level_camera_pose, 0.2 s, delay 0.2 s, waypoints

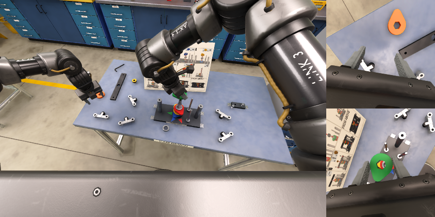R 89 471 392, 44 86 24, 47 0 -88, 55. L -395 588 447, -16 97 19, 77 0 64, 74. Base. Head 0 57. Camera 1520, 0 84 54, 100 0 0
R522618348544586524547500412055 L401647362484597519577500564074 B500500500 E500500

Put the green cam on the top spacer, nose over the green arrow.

R521621345548586515530500405043 L396652382478596516557500582074
